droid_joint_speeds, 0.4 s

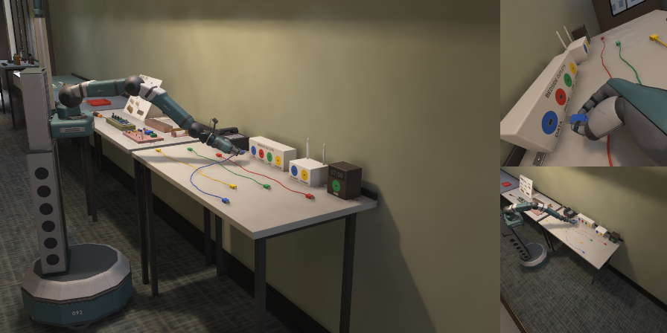R joints 27 74 57 -12 83, 824 -345 50, 86 24 -45, 16 -97 -21, 5, tips 15 33 124, 16 60 125, 6 45 63. Torso joints 659. Base. Camera 229 -2611 683, 26 92 -29, 96 -27 0

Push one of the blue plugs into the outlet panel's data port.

[-0.05, 0.21, -0.45, 0.24, 0.00, 1.00, -0.001, -0.023, 0.011, -0.003, 0.019, 0.007, 0.000, 0.000, 0.000, 0.000, 0.000, 0.000, 0.000]
